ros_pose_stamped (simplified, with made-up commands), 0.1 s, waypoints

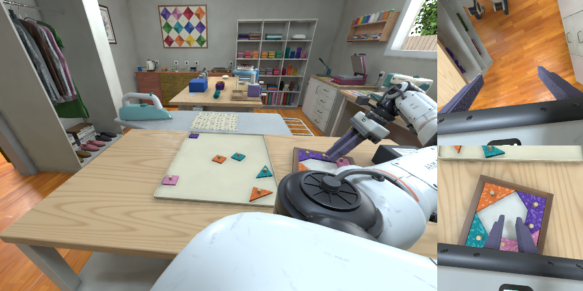R -80 -737 66, 47 6 -88, 12 -99 0, 27. L 492 182 362, 0 0 -100, 0 100 0, 128. Base. Head -68 30. Camera 104 -84 419, 32 -80 -50, -93 -37 0
right_pose: {position: {x: -0.0801, y: -0.7367, z: 0.0663}, orientation: {x: -0.968, y: -0.057, z: -0.244, w: 0.016}}
right_gripper: {position: 0.0269}
left_pose: {position: {x: 0.4917, y: 0.1821, z: 0.3624}, orientation: {x: -0.001, y: 1.000, z: 0.000, w: 0.000}}
left_gripper: {position: 0.1280}
base: {forward: 0.0000, left: 0.0000, turn_left: 0.000}
head: {pan: -1.187, tilt: 0.523}

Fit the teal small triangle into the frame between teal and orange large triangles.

right_pose: {position: {x: -0.0232, y: -0.7230, z: 0.0631}, orientation: {x: -0.975, y: -0.111, z: -0.190, w: 0.022}}
left_pose: {position: {x: 0.4917, y: 0.1823, z: 0.3626}, orientation: {x: -0.001, y: 1.000, z: 0.000, w: 0.000}}
head: {pan: -1.178, tilt: 0.521}
